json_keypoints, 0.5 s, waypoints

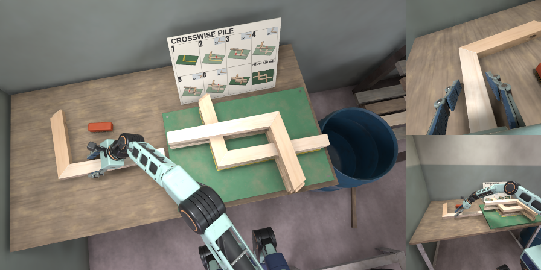R 637 490 25, 6 73 -68, 100 -8 0, 64. Base. Camera 343 104 1061, 28 -6 -96, -26 -97 -2
{"arm": {"points": [630.0, 402.2, 107.2, 595.3, 493.1, 25.4, 679.0, 486.0, 25.1]}, "base": [0.0, 0.0, 0.000]}

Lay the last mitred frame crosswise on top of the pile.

{"arm": {"points": [629.8, 403.9, 93.0, 595.1, 494.8, 11.3, 678.8, 487.7, 10.9]}, "base": [-0.1, 0.0, 0.000]}
